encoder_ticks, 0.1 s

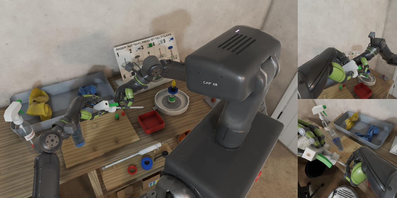R joints 61 39 -51 115 70 -78 81, 453 -38 1054, -26 61 -75, 95 4 -30, 0, tips 15 38 106, 19 52 108, 6 45 63, -10 43 56, -22 42 51. L joints 41 42 -33 107 112 -43 -2, 463 45 1128, -18 -86 -48, -71 45 -54, 22, tips 17 -26 124, 21 -63 125, 5 -63 125, -12 -62 121, -27 -59 109. Torso joints 454. Base. Camera -39 350 1694, 48 -55 -68, -75 -67 1
2745,2491,1463,3357,2840,1164,2964,0,15,38,106,19,52,108,6,45,63,-10,43,56,-22,42,51,2517,2524,1674,3264,3327,1557,2023,22,17,-26,124,21,-63,125,5,-63,125,-12,-62,121,-27,-59,109,454,0,0,2048

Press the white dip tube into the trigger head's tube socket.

2756,2476,1460,3354,2836,1162,2972,0,20,54,95,23,36,96,6,45,63,-10,43,55,-21,41,51,2513,2514,1663,3265,3318,1564,2024,7,18,-59,112,20,-45,119,5,-54,121,-12,-58,120,-27,-59,109,454,0,0,2048
